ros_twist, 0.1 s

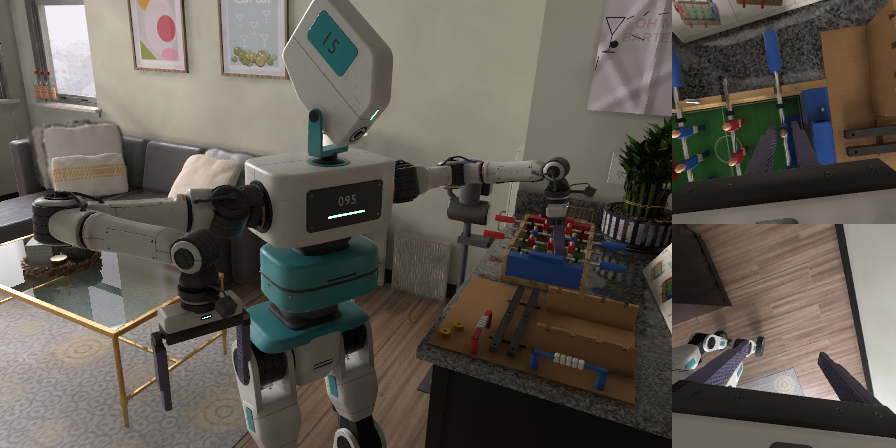R 287 -389 78, 0 0 -100, 0 -100 0, 128. L 264 683 79, 17 9 -98, 47 -88 0, 28. Base. Camera 1029 -631 655, -78 53 -34, 56 83 2

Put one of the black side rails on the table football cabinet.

right_twist: {linear: {x: 0.000, y: 0.000, z: 0.000}, angular: {x: 0.00, y: 0.00, z: 0.00}}
right_gripper: {position: 0.128}
left_twist: {linear: {x: 0.012, y: -0.037, z: 0.177}, angular: {x: -0.01, y: -0.05, z: -0.26}}
left_gripper: {position: 0.028}
cmd_vel: {linear: {x: 0.000, y: 0.000}, angular: {z: 0.00}}
